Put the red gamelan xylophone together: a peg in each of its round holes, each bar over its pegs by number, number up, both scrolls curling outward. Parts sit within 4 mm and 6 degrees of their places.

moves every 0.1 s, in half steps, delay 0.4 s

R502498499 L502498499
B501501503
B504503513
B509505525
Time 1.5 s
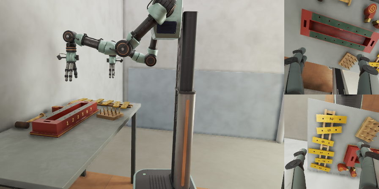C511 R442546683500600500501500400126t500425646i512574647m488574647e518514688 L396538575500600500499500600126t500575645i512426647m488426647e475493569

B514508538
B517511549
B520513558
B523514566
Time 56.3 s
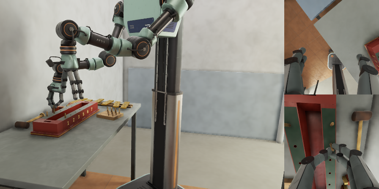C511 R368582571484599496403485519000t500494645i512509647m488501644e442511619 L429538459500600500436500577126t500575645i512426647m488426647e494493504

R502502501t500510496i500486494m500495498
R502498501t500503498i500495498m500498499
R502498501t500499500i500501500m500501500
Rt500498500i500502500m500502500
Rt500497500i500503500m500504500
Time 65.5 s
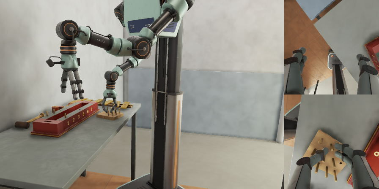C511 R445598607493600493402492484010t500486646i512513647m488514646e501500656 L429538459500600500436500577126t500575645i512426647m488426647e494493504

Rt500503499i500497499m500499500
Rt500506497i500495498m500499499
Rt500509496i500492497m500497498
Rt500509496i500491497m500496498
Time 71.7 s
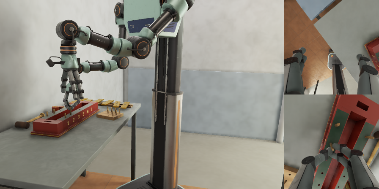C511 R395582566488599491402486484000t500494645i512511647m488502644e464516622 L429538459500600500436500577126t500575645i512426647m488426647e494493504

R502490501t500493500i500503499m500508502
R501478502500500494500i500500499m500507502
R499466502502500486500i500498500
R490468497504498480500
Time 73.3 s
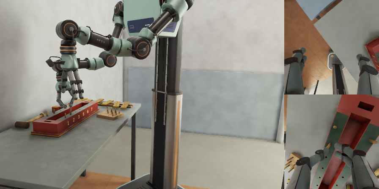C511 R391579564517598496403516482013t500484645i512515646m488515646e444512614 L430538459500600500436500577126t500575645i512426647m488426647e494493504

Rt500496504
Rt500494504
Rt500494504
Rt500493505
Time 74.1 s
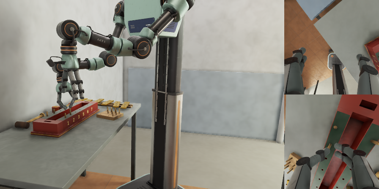C511 R391580564518598496403517482011t500487643i512515646m488515646e443511613 L430538459500600500436500577126t500575645i512426647m488426647e494493504

hold
R506530508
R506538508
R506544508
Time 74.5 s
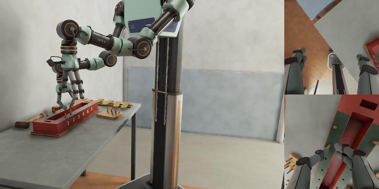C511 R391581564518598496403517482014t500483646i512515646m488515646e443511613 L430538459500600500436500577126t500575645i512426647m488426647e494493504

R506548508
R508546509
R508540509
hold
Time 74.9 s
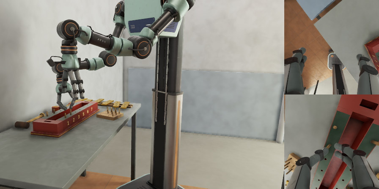C511 R391582564518598496403517482014t500483645i512515646m488515646e443511612 L430538459500600500436500577126t500575645i512426647m488426647e494493504

hold
hold
hold
R508522507
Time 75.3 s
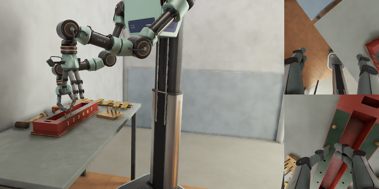C511 R391584564518598496403517482014t500484645i512515646m488515646e442511612 L430538459500600500436500577126t500575645i512426647m488426647e494493504

R507510504t500495503
R506498502499500502500t500495503
R504486501t500496503
R507472504
R514458510499500504500t500501500
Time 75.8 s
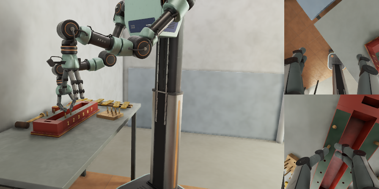C511 R391584564518598496403517482013t500484645i512515646m488515646e443511612 L430538459500600500436500577126t500575645i512426647m488426647e494493504

R533464535498498506500t500503497
R555480560498494508500t500503497
R572492580499492510500t500502498
R579498586499494510500
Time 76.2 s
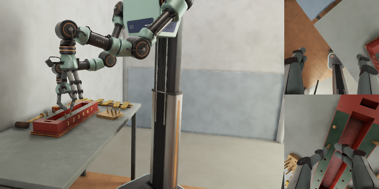C511 R391580564517598496403516482018t500480649i512515646m488515646e445512615 L429538459500600500436500577126t500575645i512426647m488426647e494493504

R581500587497494510500
R579500586497494510500
R579500586499494510500
R577500584499494510500
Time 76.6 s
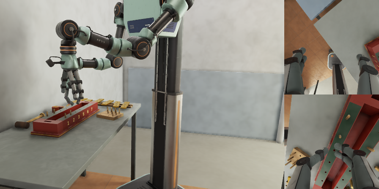C511 R403576577511599496403510478014t500484646i512515646m488515646e460514634 L429538459500600500436500577126t500575645i512426647m488426647e494493504

R579500586497492510500
R579504586497492510500
R575512583499492510500
R568522574499494510500
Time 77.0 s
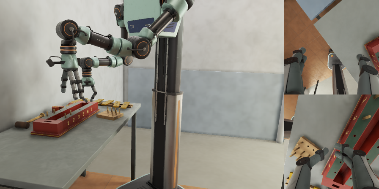C511 R419576595504600494404502474014t500484645i512515646m488515646e475506658 L429538459500600500436500577126t500575645i512426647m488426647e494493504

R554538558498496508500
R538550541
R522552523
R508544507
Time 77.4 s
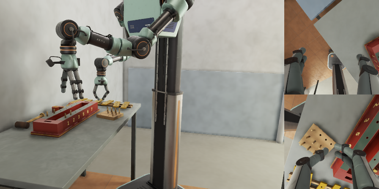C511 R435578613496600493405494468014t500484645i512515646m488515646e485490676 L429538460500600500436500577126t500575645i512426647m488426647e494493504

R502526499
R502508501
hold
hold
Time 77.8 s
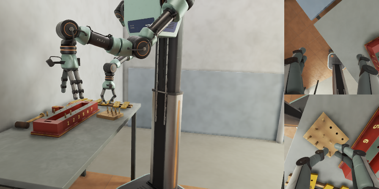C511 R442588620494599492406492467014t500484645i512515646m488515646e491489675 L429538459500600500436500577126t500575645i512426647m488426647e494493504

hold
hold
R501510498
R501520496
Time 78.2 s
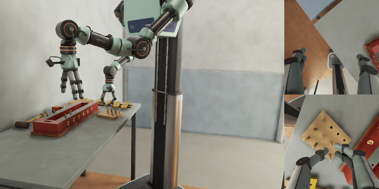C511 R442590620494599492406492467014t500484645i512515646m488515646e491490674 L429538459500600500436500577126t500575645i512426647m488426647e494493504

R503522497
R504522499
R502520501
R500516500500500500500
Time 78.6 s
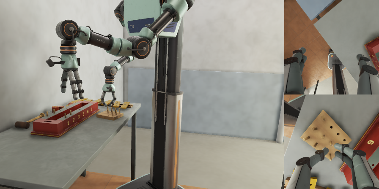C511 R442592620494599492406492467014t500484645i512515646m488515646e492491673 L429538459500600500436500577126t500575645i512426647m488426647e494493504

R502510501
hold
R502500501
hold
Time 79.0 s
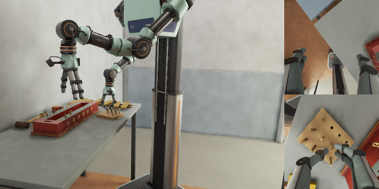C511 R442597620494600492406492467014t500484645i512515646m488515646e492494670 L429538459500600500436500577126t500575645i512426647m488426647e494493504

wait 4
Rt500505500i500496500m500496500
hold
Rt500505500i500495500m500496500
Rt500505500i500495500m500496500
Rt500505500i500495500m500496500
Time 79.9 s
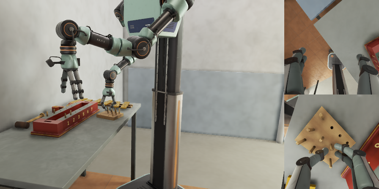C511 R442598620494600492406492467014t500484645i512515646m488515646e492494670 L429538459500600500436500577126t500575645i512426647m488426647e494493504

Rt500501500i500499500m500496500
Rt500499499i500500499m500495500
Rt500503499i500497499m500500499
Rt500507498i500495499m500499499
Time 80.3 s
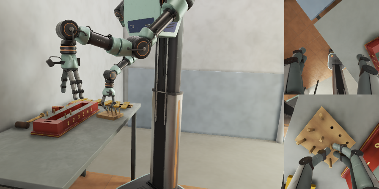C511 R442598620494600492406492467003t500490646i512510647m488510646e492494670 L429538459500600500436500577126t500575645i512426647m488426647e494493504

Rt500510497i500493498m500497498
Ri500492497
Rt500506497
Rt500502498i500493497m500501500
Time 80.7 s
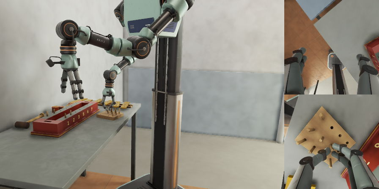C511 R442598620494600492406492467000t500491646i512510647m488506646e492494670 L429538459500600500436500577126t500575645i512426647m488426647e494493504

Rt500502499
Ri500494498m500501501
Rt500506498i500492497m500499500
Rt500508497m500497499
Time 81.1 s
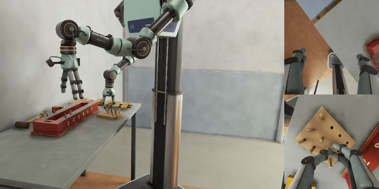C511 R442598620494600492406492467000t500493645i512510647m488504645e492494670 L429538459500600500436500577126t500575645i512426647m488426647e494493504

R502490501i500491497
R502472501
R501454502t500506497
R502440501500502500500
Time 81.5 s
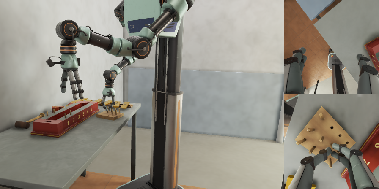C511 R442598620494600492406492467000t500493645i512510647m488505645e492494670 L429538459500600500436500577126t500575645i512426647m488426647e494493504

R494428498500504500500
R484416491500504500500
R464420481500506500500t500507497i500490495
R438434469500506500500t500509496i500488495m500497499
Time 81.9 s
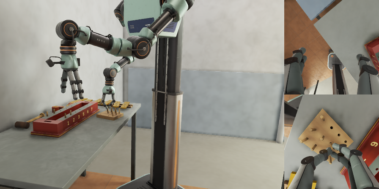C511 R442591620494600492406492467000t500493645i512510647m488504645e491490675 L429538459500600500436500577126t500575645i512426647m488426647e494493504

R420456461500506500500t500510495i500487494m500496498
R409472456500506500500t500506497i500491496m500499499
R403484454500508500500
R402492452500508500500
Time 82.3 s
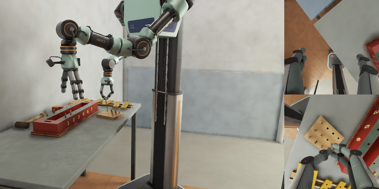C511 R436575617494600492405492471000t500493645i512509647m488504645e478485682 L430538460500600500436500577126t500575645i512426647m488426647e494493504

R405496453500506500500m500499500
R404496452499504502500
R403498454499504502500
R403498454500506500500
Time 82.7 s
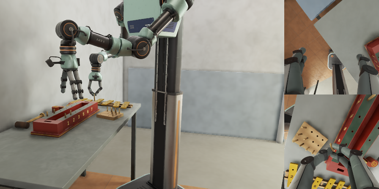C511 R415569608494600493403493476000t500493645i512509647m488503644e462494674 L429538459500600500436500577126t500575645i512426647m488426647e494493504

R405500453502506501500
R411504455501506502500i500490495
R424512463499506502500t500508496i500489495m500497499
R440524472t500510495i500487494m500496498
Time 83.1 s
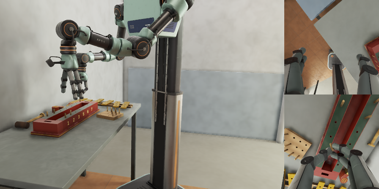C511 R394569598494600493402493479000t500493645i512509647m488503645e451504657 L429538459500600500436500577126t500575645i512426647m488426647e494493504

R462530480t500512495i500486494m500495498
R485526494t500513494i500485493m500494497
R498518501t500511495i500486494m500496498
R501512502t500506498i500490496m500501500
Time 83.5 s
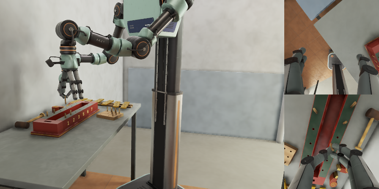C511 R375572589494600493402493484000t500493645i512509647m488503644e441508641 L429538459500600500436500577126t500575645i512426647m488426647e494493504

R501508502t500505498
R501508502
R501504502
R502502501
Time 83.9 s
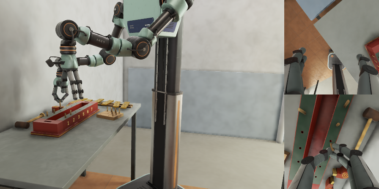C511 R371577588494600493402493484000t500494645i512509647m488502644e440508637 L429538459500600500436500577126t500575645i512426647m488426647e494493504

hold
hold
hold
hold
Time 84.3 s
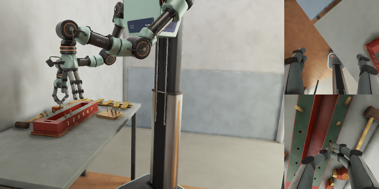C511 R371579588493600493402492484000t500493645i512509647m488503644e440509637 L429538459500600500436500577126t500575645i512426647m488426647e494493504

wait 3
R506500495501500502500
R509504492503500505500
R509506492
R506504495501500502500
R505504497
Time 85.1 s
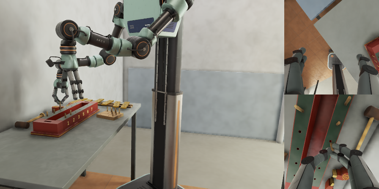C511 R371580588493600493402492484000t500493645i512509647m488503644e441509636 L429538459500600500436500577126t500575645i512426647m488426647e494493504

R502506499
R502508501
R503506503
R503506503t500507496i500489495m500498499
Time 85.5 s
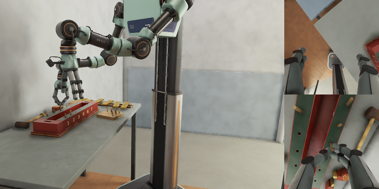C511 R372581586491599495402490484000t500493645i512509647m488503644e442510635 L429538459500600500436500577126t500575645i512426647m488426647e494493504

Rt500508496i500487495m500497499
Rt500510495i500486494m500495498
Rt500511495i500485494m500495498
Rt500509496i500488495m500496498
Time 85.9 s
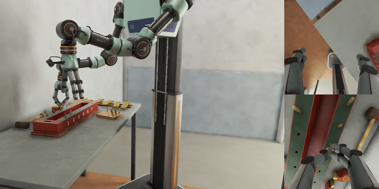C511 R372582586491599494402490484000t500494645i512509647m488503644e442510634 L430538459500600500436500577126t500575645i512426647m488426647e494493504

R504500501t500503499i500496499m500499500
R504498501t500499500i500501500m500502500
Rt500498500i500502500m500503500
Rt500497500i500503500m500504500
Rt500496500i500504500m500505501
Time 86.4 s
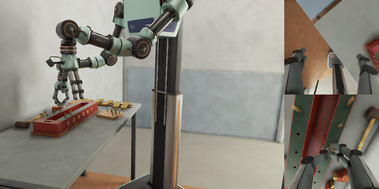C511 R372582586491599494402490484000t500493645i512509647m488502644e442510634 L430538459500600500436500577126t500575645i512426647m488426647e494493504

Rt500493500i500505499m500508501
R502494501i500503500m500507502
R502488501i500501500m500506502
R500476500501500496500
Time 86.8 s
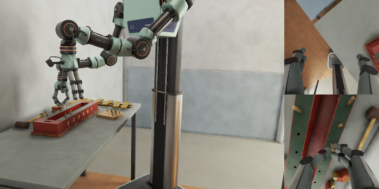C511 R372582586491599494402490484002t500490645i512513647m488506644e443510634 L429538459500600500436500577126t500575645i512426647m488426647e494493504

R500466500502500488500i500499500m500502501
R492468498503500482500
R485480494504498478500m500501500
R480494490506498475500
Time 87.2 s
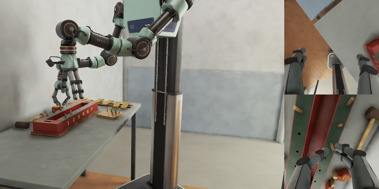C511 R372580587492600495402491484013t500485645i512516647m488513646e442510635 L429538459500600500436500577126t500575645i512426647m488426647e494493504

R480500490505500476500
R488504492503500482500
R497506495501500490500
R504510499
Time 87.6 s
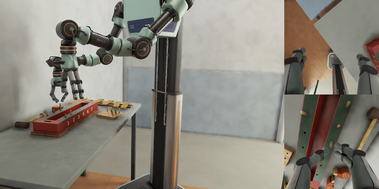C511 R369576585508600498402507483013t500484645i512515647m488514647e432507628 L429538459500600500436500577126t500575645i512426647m488426647e494493504

R507512504500500500500
R507516504
R507520504t500499501
R507528504
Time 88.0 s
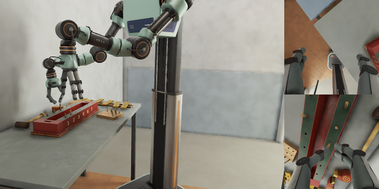C511 R368578584517599499403516483013t500484645i512515647m488515647e427504622 L429538459500600500436500577126t500575645i512426647m488426647e494493504

R505530504t500497502
R505528504t500496503
hold
Rt500493505
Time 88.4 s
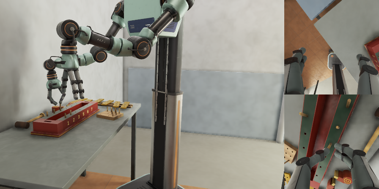C511 R369580585517599499403517483011t500486643i512515647m488515647e427504621 L430538459500600500436500577126t500575645i512426647m488426647e494493504

Rt500492505
Rt500491506
Rt500491506
R506526508t500491505
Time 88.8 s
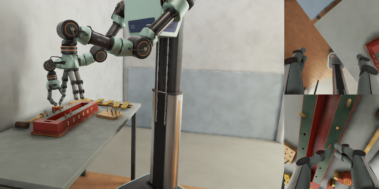C511 R368580584517599499403517483009t500488643i512515647m488515647e426504621 L430538459500600500436500577126t500575645i512426647m488426647e494493504

Rt500492504
hold
R507526506
hold
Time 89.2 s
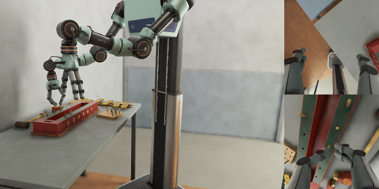C511 R368581584517598499403517483014t500484646i512515647m488515647e426504620 L430538459500600500436500577126t500575645i512426647m488426647e494493504

Rt500496502
hold
R507530506t500497502
R504534507
hold
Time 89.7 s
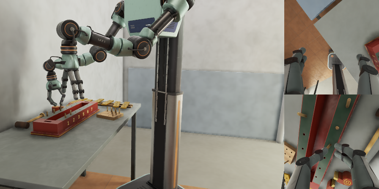C511 R368581584517598499403517483015t500482646i512515647m488515647e426503620 L430538459500600500436500577126t500575645i512426647m488426647e494493504

R506534508501500502500t500498503
hold
Rt500498503
Rt500498503
Rt500498502
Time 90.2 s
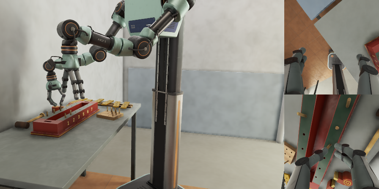C511 R368581584518598499403517483016t500482646i512515647m488515647e425503619 L430538459500600500436500577126t500575645i512426647m488426647e494493504

R508534509t500499502
R510538509
hold
Rt500498503
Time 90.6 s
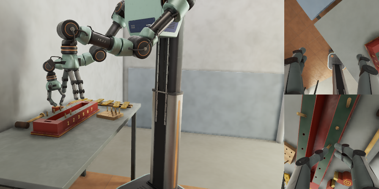C511 R368581584518598499403517483015t500483646i512515647m488515647e425503619 L430538459500600500436500577126t500575645i512426647m488426647e494493504

hold
hold
hold
R504530507t500496503
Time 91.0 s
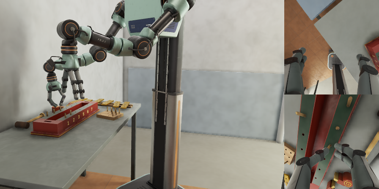C511 R368582584518598499403517483012t500485645i512515647m488515647e426503619 L430538459500600500436500577126t500575645i512426647m488426647e494493504

R502532509
R504532507
hold
Rt500495503
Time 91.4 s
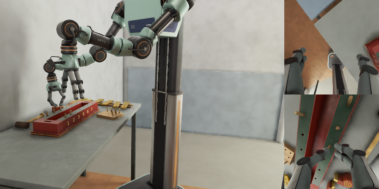C511 R368583584517598499403517483012t500486645i512515647m488515647e426503619 L430538459500600500436500577126t500575645i512426647m488426647e494493504

R506526508
hold
R506530508
R506532508t500495503
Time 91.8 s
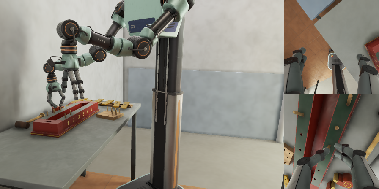C511 R368584584517598499403517483012t500486645i512515647m488515647e426503619 L430538459500600500436500577126t500575645i512426647m488426647e494493504

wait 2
Rt500495503
hold
R508532509
R509534511
